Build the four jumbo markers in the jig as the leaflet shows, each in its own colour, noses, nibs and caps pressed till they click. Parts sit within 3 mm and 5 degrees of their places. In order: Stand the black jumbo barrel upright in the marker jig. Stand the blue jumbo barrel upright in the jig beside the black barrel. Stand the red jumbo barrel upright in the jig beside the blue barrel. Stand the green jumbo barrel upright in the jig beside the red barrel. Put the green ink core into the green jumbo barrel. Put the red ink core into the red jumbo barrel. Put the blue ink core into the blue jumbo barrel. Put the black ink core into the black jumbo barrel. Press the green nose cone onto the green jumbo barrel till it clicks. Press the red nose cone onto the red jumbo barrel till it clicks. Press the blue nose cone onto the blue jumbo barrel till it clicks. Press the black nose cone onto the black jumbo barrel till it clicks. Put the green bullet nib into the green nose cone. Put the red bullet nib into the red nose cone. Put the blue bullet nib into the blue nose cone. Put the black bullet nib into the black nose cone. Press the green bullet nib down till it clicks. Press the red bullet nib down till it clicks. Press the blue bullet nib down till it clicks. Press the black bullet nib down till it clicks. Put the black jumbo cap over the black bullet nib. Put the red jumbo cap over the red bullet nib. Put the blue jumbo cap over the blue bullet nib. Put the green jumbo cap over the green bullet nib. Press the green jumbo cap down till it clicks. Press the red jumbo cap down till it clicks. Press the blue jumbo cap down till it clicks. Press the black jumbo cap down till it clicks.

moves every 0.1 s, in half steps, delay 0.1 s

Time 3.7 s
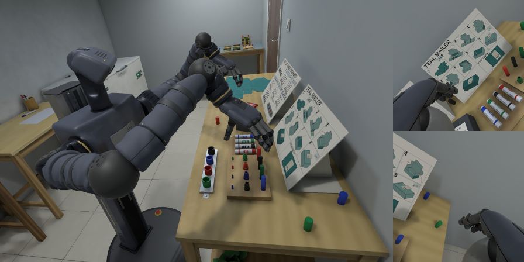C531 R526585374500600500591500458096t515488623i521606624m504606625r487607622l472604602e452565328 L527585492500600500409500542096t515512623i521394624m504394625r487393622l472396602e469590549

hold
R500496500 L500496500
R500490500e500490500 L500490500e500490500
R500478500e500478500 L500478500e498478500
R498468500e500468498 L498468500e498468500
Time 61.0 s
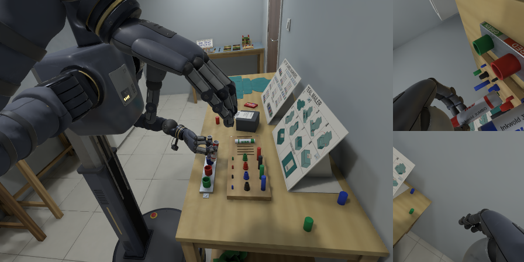C531 R494533321500600500599500488096t515488623i521606624m504606625r487607622l472604602e416532287 L501628429598518500500499600017t515471624i524438625m506438625r490457556l478458551e391610499

L460508478499498477500
L470510484499500486500
L484510491
L494508499
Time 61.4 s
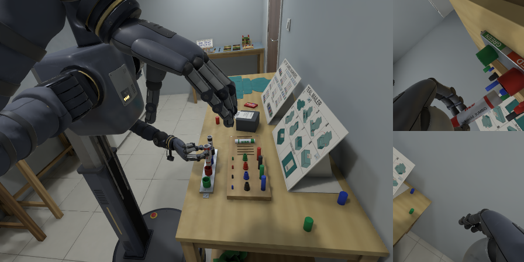C531 R494533321500600500599500488096t515488623i521606624m504606625r487607622l472604602e416532287 L493629424600501502498499600017t515471624i524438625m506438625r490457556l478458551e385607497

hold
L500500500
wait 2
L500500500
L500502500
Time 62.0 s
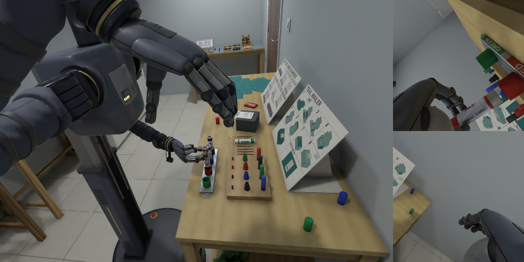C531 R494533321500600500599500488096t515488623i521606624m504606625r487607622l472604602e416533287 L492630423600500502498500600017t515471624i524438625m506438625r490457556l478458551e385607497

L500504500497500501500
L500508500t502483495i498508498
L500510500
L500510500
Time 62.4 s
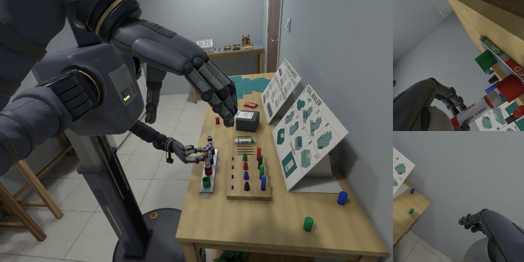C531 R494533321500600500599500488096t515488623i521606624m504606625r487607622l472604602e416533287 L492631423600500502498501600017t515471624i524438625m506438625r490457556l478458551e385607497

L500510500
L500510500
L500510500
L500510500
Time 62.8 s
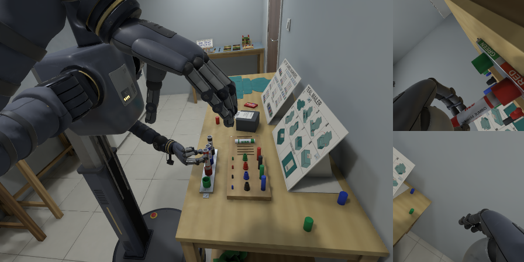C531 R494533321500600500599500488096t515488623i521606624m504606625r487607622l472604602e416533287 L492633423600500502498501600017t515470624i523438626m506438625r490457556l478458551e386607497

L500510500
L500510500
L500510500
L500510500
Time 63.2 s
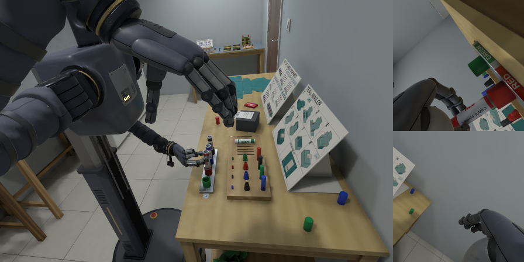C531 R494533321500600500599500488096t515488623i521606624m504606625r487607622l472604602e416533287 L492636423600500502498501600017t515470624i523438626m506438625r490457556l478458551e387608497

L500510500
L500510500
L500510500
L500510500
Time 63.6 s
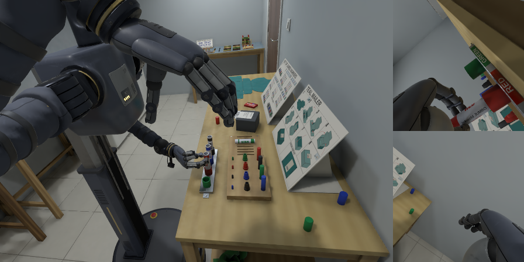C531 R494533321500600500599500488096t515488623i521606624m504606625r487607622l472604602e416533287 L492638423600500502498501600017t515470624i523438626m506438625r490457556l478458551e388608497

L500510500t500491498i500504499m500503499
L500510500t501500500i500501500m500501500
L500508500t500502500i500498500m500499500
Lt500503500i500497500m500497500
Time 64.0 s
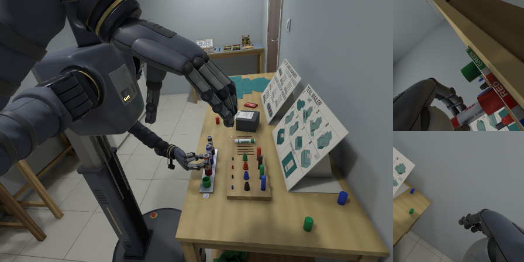C531 R494533321500600500599500488096t515488623i521606624m504606625r487607622l472604602e416533287 L492640423600500502498501600019t515472624i524438626m507437625r490457556l478458551e388609496

Lt500503500i500496500m500496500
hold
Lt500501500i500497500m500497500r500501502l500501501
L500494500r500502506l500502505
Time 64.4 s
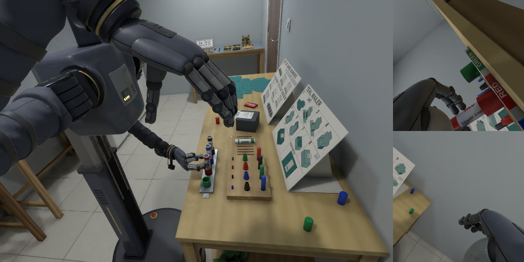C531 R494533321500600500599500488096t515488623i521606624m504606625r487607622l472604602e416533287 L492641423600500502498501600026t515475624i524434626m507434625r490457556l478458551e388609496

L500484500t500499500r500501504l500502504
L500468500r500503505l501501506
L500450500r500502504
L499442502l501500504
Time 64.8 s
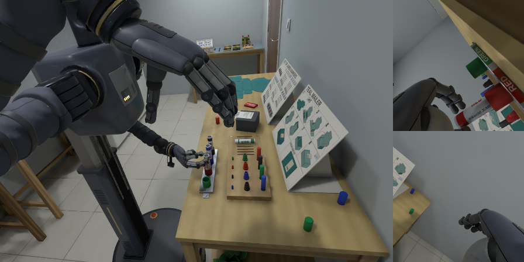C531 R494533321500600500599500488096t515488623i521606624m504606625r487607622l472604602e416533287 L492635423600500502498501600027t515474624i524432626m507432625r490460562l478461556e387608496

L499446502r500500502l500500502
L500458500r500500502
L500472500l500500501
L501484507r500499501
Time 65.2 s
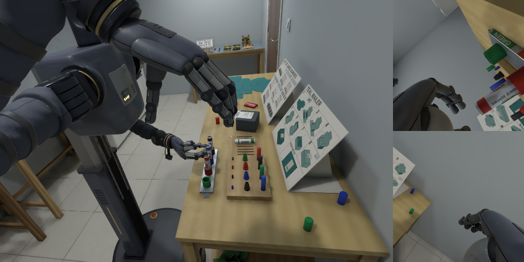C531 R494533321500600500599500488096t515488623i521606624m504606625r487607622l472604602e416533287 L492625423600500502498501600027t515474624i524432626m507432625r490461565l478461559e384606496

L502494517r500499501
L505498537501500507500
L510498558501502519500
L517498566502504526500
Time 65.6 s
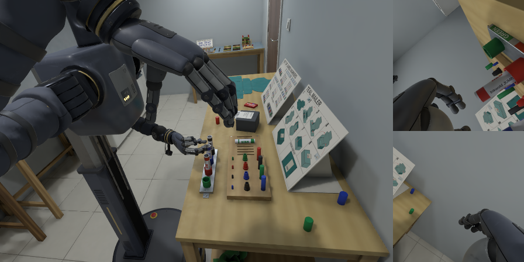C531 R494533321500600500599500488096t515488623i521606624m504606625r487607622l472604602e416533287 L493623429600505502498500600027t515474624i524432626m507432625r490460566l478461560e383605500

L521498566502504530500
L527498563501504535500e527496551
L532498558501504537500e539500546
L535498553501504537500e555502550
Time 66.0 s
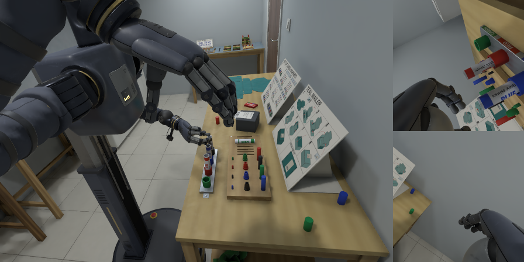C531 R494533321500600500599500488096t515488623i521606624m504606625r487607622l472604602e416533287 L498624443596529498502500600027t515474624i524432626m507432625r490460566l479461560e388603513

L539500553503504536500
L542502552503504536500
L546504550501504537500
L550506546502504538500
